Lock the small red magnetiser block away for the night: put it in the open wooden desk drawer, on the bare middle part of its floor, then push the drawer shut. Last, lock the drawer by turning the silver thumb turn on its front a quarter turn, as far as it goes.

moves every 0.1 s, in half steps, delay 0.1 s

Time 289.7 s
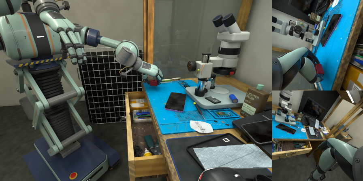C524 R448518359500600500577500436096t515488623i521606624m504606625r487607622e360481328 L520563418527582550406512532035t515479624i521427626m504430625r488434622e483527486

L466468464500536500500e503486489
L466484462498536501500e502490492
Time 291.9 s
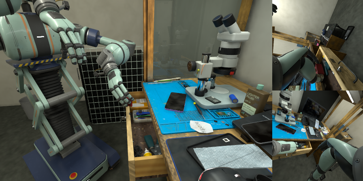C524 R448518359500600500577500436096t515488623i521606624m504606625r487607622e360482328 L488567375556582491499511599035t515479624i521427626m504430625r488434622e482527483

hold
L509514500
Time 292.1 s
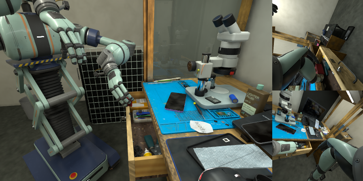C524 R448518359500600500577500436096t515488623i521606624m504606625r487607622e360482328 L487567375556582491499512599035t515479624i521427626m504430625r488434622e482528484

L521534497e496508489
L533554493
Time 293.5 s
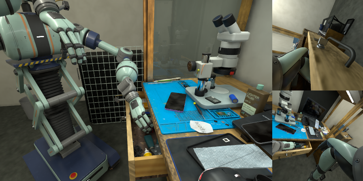C524 R448518358500600500577500436096t515488623i521606624m504606625r487607622e360482328 L509600371556582491499512599035t515479624i521427626m504430625r488434622e477540480

hold
hold
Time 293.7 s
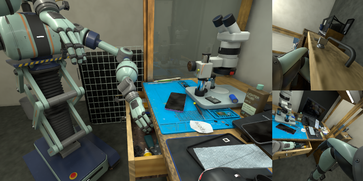C524 R448518358500600500577500436096t515488623i521606624m504606625r487607622e360482328 L510600371556582491499512599035t515479624i521427626m504430625r488434622e477540480

L496500502502500499500t501489498i500508498m500502499
L496500502501500497500t500497500i500502500m500501500
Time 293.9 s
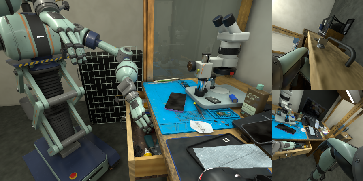C524 R448518358500600500577500436096t515488623i521606624m504606625r487607622e360482328 L510600371556582491499512599035t515479624i521427626m504430625r488434622e477540480

Lt500501500i500499500m500499500
Lr500499500
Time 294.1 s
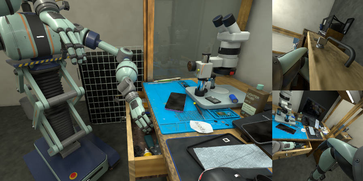C524 R448518358500600500577500436096t515488623i521606624m504606625r487607622e360482328 L509600371557581491499512599036t515480624i521426626m504430625r488434622e477540480

Lt500501500i500499500m500498500r500498500
Li500499500r500498500
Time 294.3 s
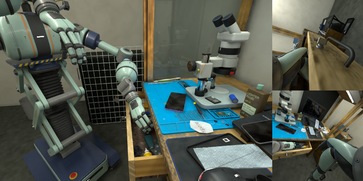C524 R448518358500600500577500436096t515488623i521606624m504606625r487607622e360482328 L509600371557581491499512599038t514481624i521425626m504430625r488434622e477540480

Lt501504500i500496500m500496500r500496500
Lt501507500i500494500m500490500r500493500
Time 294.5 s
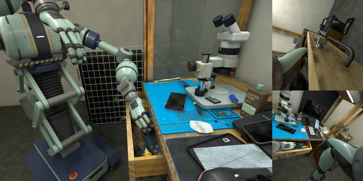C524 R448518358500600500577500436096t515488623i521606624m504606625r487607622e360482328 L509600371557581491499511599041t515482624i521424626m504428625r488432622e477540480

L498498501501500497500t500508500i500492500m500487500r500486500
Li500495500m500492500r500487500
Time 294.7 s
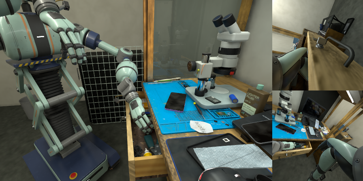C524 R448518358500600500577500436096t515488623i521606624m504606625r487607622e360482328 L510600371557581491499511599049t515486624i521420626m504422625r488428622e477540480

Lt500503500
hold
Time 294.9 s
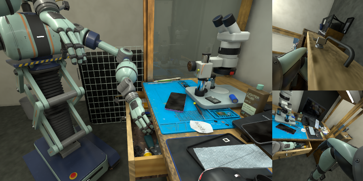C524 R448518358500600500577500436096t515488623i521606624m504606625r487607622e360482328 L510600371558581491499511599057t515489624i521417626m504416625r488417622e477540479

hold
L496496502
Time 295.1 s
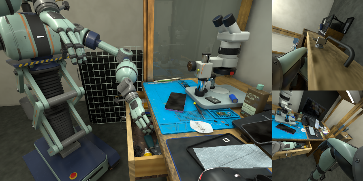C524 R448518358500600500577500436096t515488623i521606624m504606625r487607622e360482328 L510600371558581491499511599058t515490624i521417626m504416625r488417622e477540479

L495490503
L489482504
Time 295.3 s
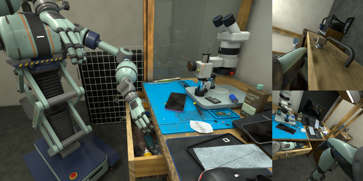C524 R448518358500600500577500436096t515488623i521606624m504606625r487607622e360482328 L509600371558581491499511599058t515490624i521417626m504416625r488417622e477540479

L476464506e507484492
L461448508e510478497
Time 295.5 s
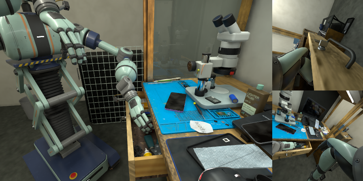C524 R448518358500600500577500436096t515488623i521606624m504606625r487607622e360482328 L508597371558581491499511599058t515490624i521417626m504416625r488417622e477540480

L448430510501500497500e510476501
L440420510e510474497
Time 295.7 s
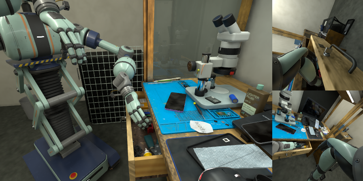C524 R448518358500600500577500436096t515488623i521606624m504606625r487607622e360482328 L504591372559581491499511599058t515490624i521417626m504416625r488417622e479537481

L432422510501498490500
L429436507504496482500
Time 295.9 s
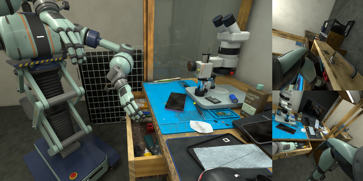C524 R448518358500600500577500436096t515488623i521606624m504606625r487607622e360482328 L497582373560580491499511599058t515490624i521417626m504416625r488417622e480534483

L433460502506496474500
L443482499507496467500
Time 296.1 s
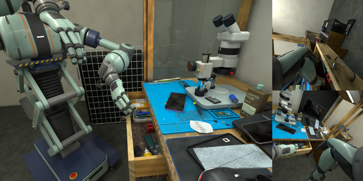C524 R448518359500600500577500436096t515488623i521606624m504606625r487607622e360482328 L490576373566575493499510599058t515490624i521417626m504416625r488417622e480533482

L450500500507496462500
L454506500507496462500
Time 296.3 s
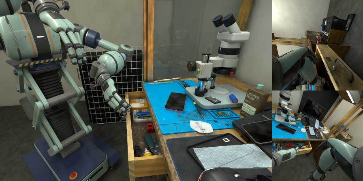C524 R448518358500600500577500436096t515488623i521606624m504606625r487607622e360482328 L485575373575566496498508600058t515490624i521417626m504416625r488417622e479534477

L459510500505494463500
L463516500505494463500
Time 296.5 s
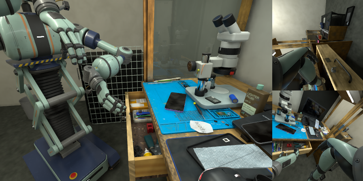C524 R448518358500600500577500436096t515488623i521606624m504606625r487607622e360482328 L481575373584555499498506600058t515490624i521417626m504416625r488417622e477537473

L468522499507496462500e473522451
L473526501507496462500e472520454
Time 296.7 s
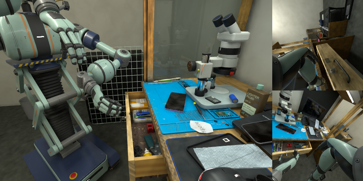C524 R448518358500600500577500436096t515488623i521606624m504606625r487607622e360482328 L477577373590543501496505600058t515490624i521417626m504416625r488417622e474540468

L479532503505494463500
L482538505506494465500
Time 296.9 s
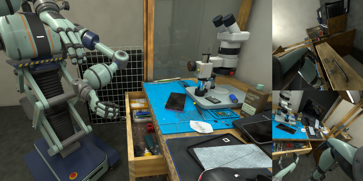C524 R448518358500600500577500436096t515488623i521606624m504606625r487607622e360482328 L475579373595530504495503600058t515490624i521417626m504416625r488417622e472542463

L488544507506496465500
L494546506506496465500
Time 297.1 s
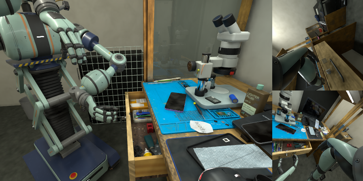C524 R448518358500600500577500436096t515488623i521606624m504606625r487607622e360482328 L473583374598517507493502600058t515490624i521417626m504416625r488417622e468546460

L508534507504498473500
L519518506503500485500
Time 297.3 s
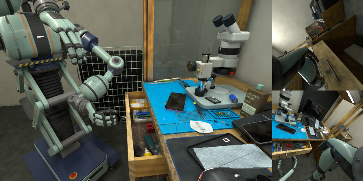C524 R448518358500600500577500436096t515488623i521606624m504606625r487607622e360482328 L473588374600504508492500600058t515490624i521417626m504416625r488417622e464549457

L516506505502500495500
hold
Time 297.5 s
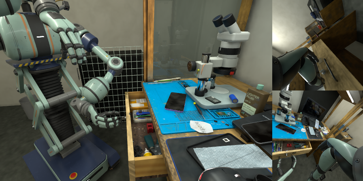C524 R448518358500600500577500436096t515488623i521606624m504606625r487607622e360482328 L476589375600500508492500600058t515490624i521417626m504416625r488417622e464550457

hold
hold
L510498501
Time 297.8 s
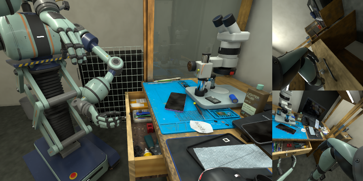C524 R448518358500600500577500436096t515488623i521606624m504606625r487607622e360482328 L476590375600500508492500600058t515490624i521417626m504416625r488417622e464550457

L524498503
L541498505e512486505
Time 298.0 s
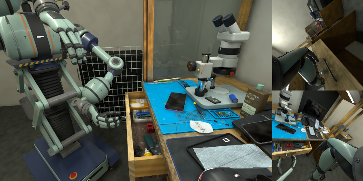C524 R448518358500600500577500436096t515488623i521606624m504606625r487607622e360482328 L478590375600500508492500600058t515490624i521417626m504416625r488417622e465550458

L554500507
L566498508
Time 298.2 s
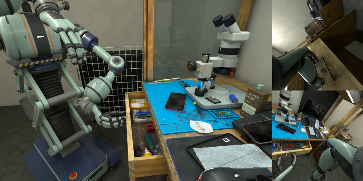C524 R448518358500600500577500436096t515488623i521606624m504606625r487607622e360482328 L481590375600500508492500600058t515490624i521417626m504416625r488417622e466549459

L581498511
L588498511
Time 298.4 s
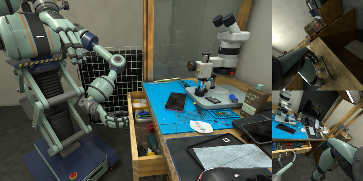C524 R447518358500600500577500436096t515488623i521606624m504606625r487607622e360482328 L489590376600500508492500600059t515491624i521417626m504416625r488417622e469546462

L585498510t501499500
L571498509e513484507
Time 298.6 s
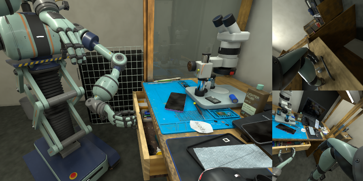C524 R448518358500600500577500436096t515488623i521606624m504606625r487607622e360482328 L496590376600500509491500600059t514491624i521417626m504416625r488417622e470546463

L557498508
L538498507t501498500
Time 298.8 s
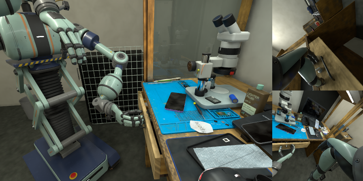C524 R448518358500600500577500436096t515488623i521606624m504606625r487607622e360482328 L503590377600500509491500600059t514491624i521417626m504416625r488417622e471544465

L526498506i501500499
hold
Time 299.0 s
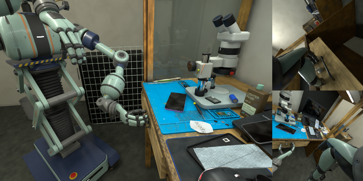C524 R448518358500600500577500436096t515488623i521606624m504606625r487607622e360482328 L507590377600500508492500600059t514491624i521417626m504416625r488417622e472543466

Lt501497501
L515498506
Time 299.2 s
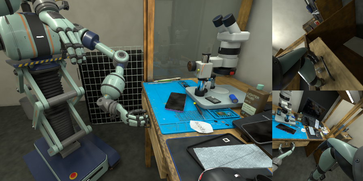C524 R447518358500600500577500436096t515488623i521606624m504606625r487607622e360482328 L507590377600500508492500600059t515491624i521417625m504416625r488417622e472543466

Lt501496501i499500501m500500501
L513498507i499503501m500501501r500502500
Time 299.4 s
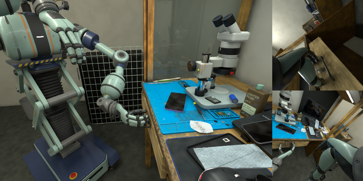C524 R447518358500600500577500436096t515488623i521606624m504606625r487607622e360482328 L507590377600500509491500600059t514491624i522417625m504416625r488417622e472543465

L498498505t501494500i500506500m500505500r500505500
L484498504t500491500i500509500m500508500r500508500
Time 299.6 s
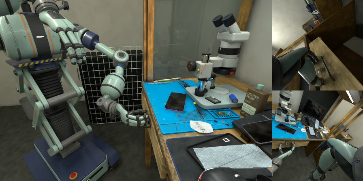C524 R447518358500600500577500436096t515488623i521606624m504606625r487607622e360482328 L507590377600500509491500600059t515491625i521417625m504416625r488417622e472543465

L481498503t500489500i500510500m500511500r500510500
Lt500489500i500511500m500511500r500511500
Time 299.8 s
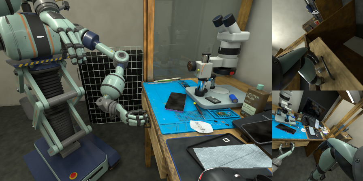C524 R448518358500600500577500436096t515488623i521606624m504606625r487607622e360482328 L505590377600500509491500600045t515484625i521424625m504423625r488423622e472543466

Lt500490500i500511500m500511500r500511500
Lt500490500i500511500m500511500r500511500
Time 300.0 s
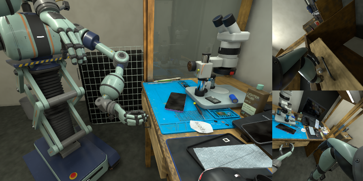C524 R448518358500600500577500436096t515488623i521606624m504606625r487607622e360482328 L505590377600500508492500600035t515479625i521430625m504428625r488428622e472543466

Lt500490500i500505500m500505500r500505500
Lt500495500i500504500m500505500r500504500
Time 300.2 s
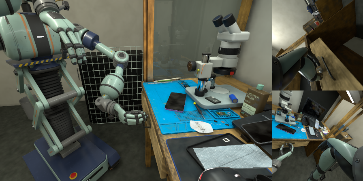C524 R448518358500600500577500436096t515488623i521606624m504606625r487607622e360482328 L505590378600500508492500600019t515472625i521438626m504436625r488437622e472543466

Lt500500499m500501500r500503500
Lt500496498i500505499m500503499r500506500
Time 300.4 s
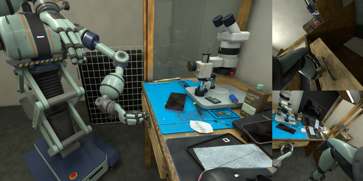C524 R448518358500600500577500436096t515488623i521606624m504606625r487607622e360482328 L505590378600500508492500600014t515468625i521439626m504438625r488438622e472543466

L498498501503500501500t500498500i500502500m500502500r500502500
L498498501509500500500t500497500i500505500m500505500r500503500
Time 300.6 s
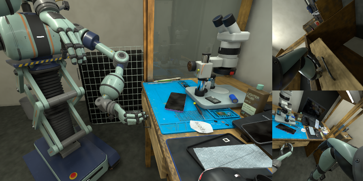C524 R448518358500600500577500436096t515488623i521606624m504606625r487607622e360482328 L505590378600500508492500600012t515468624i521441625m504439625r488441622e472543466

L498496501516500500500t500498501i500504500r500505500
L498498501533500502500t500496500i500506500m500505500
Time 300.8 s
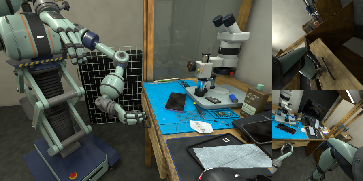C524 R448518358500600500577500436096t515488623i521606624m504606625r487607622e360482328 L505590377600500508492495600007t515466624i521444626m504442625r488443622e472542466

L500498500556500506500t500496500i500503500m500505500r500505500e507466476
L500498500579500507500t500495500i500501499m500505500
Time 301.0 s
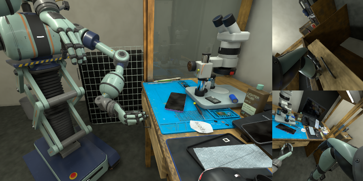C524 R448518358500600500577500436096t515488623i521606624m504606625r487607622e360482328 L505590377600500508492486599004t515464624i521445626m504444625r488446622e473541465

L500498500595500507500t500498499i500505498m500500499r500503500
L500498500605498509500t500493497i499509497m500500499r500504500
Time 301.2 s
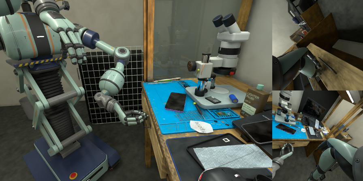C524 R448518358500600500577500436096t515488623i521606624m504606625r487607622e360481328 L505590377600500508492459591002t516463625i521444626m504448625r488448622e474536463

L498498501610498510500t501488496i499511497m500501499e474456414
L498498501610500510500t501486495i499511496m500502499
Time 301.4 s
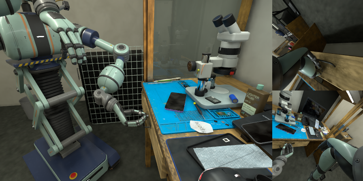C524 R448518358500600500577500436096t515488623i521606624m504606625r487607622e360482328 L505590377600499509494421560001t516462624i521446626m504447624r487451622e473528452

L498498501609500511500i499511496m500502499
L498498501596498509500m500503499r500501500
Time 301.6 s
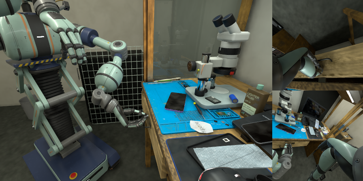C524 R448518358500600500577500436096t515488623i521606624m504606625r487607622e360482328 L505590377600499508496406534000t516461624i521446626m504448624r488452622e471526448

L498498501577498508500
L497498504551498506500t500488496i499512496m500499501
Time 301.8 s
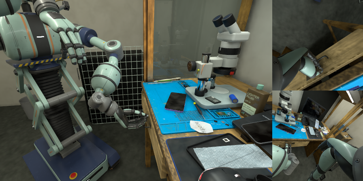C524 R448518358500600500577500436096t515488623i521606624m504606625r487607622e360482328 L505590377600500508500400490000t517460624i521446626m504451623r488453622e462526436

L497498504522500502500
L497498504506500499500t498488496i498514495
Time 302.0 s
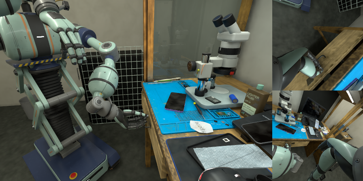C524 R448518358500600500577500436096t515488623i521606624m504606625r487607622e360482328 L505590377600501509503403477000t517460624i522445627m504452623r488453622e460527434

hold
hold
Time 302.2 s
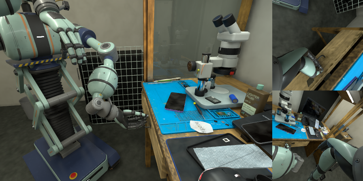C524 R448518358500600500577500436096t515488623i521606624m504606625r487607622e360482328 L505590377600500509503403474000t518460624i522445627m504452623r488453622e459527434

hold
hold
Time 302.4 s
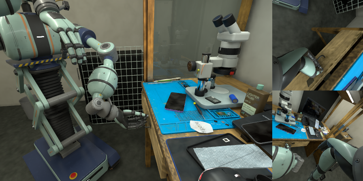C524 R448518358500600500577500436096t515488623i521606624m504606625r487607622e360482328 L505590377600500509503403474000t517460624i520445627m504452623r488453622e459527434

L497498504502500499500t498492497i500510496
L498498505504500500500t499498499i500503499m500499500
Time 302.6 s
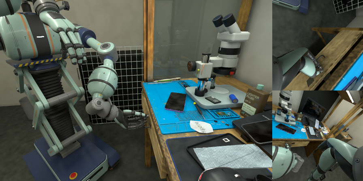C524 R448518358500600500577500436096t515488623i521606624m504606625r487607622e360482328 L505590377600500509503403474000t517460624i520445627m504452623r488453622e459527433

Lt500501500i500499500
L497498504r500499500
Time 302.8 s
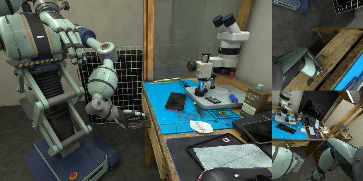C524 R448518358500600500577500436096t515488623i521606624m504606625r487607622e360482328 L505590377600500509503404473000t517461624i520444627m504452623r488453622e459527433

L495498503t500501500i500499500m500498501r500498500
L489498504m500497501
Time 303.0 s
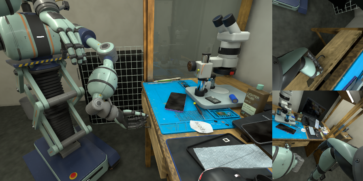C524 R448518358500600500577500436096t515488623i521606624m504606625r487607622e360482328 L505590377600500509503404473000t517462624i520443627m504452623r488453622e459527433

L474498503t500503500i499497500m500494501r500496500e483524493
L460498501t499507500i500493499m500488501r500492500e481528494
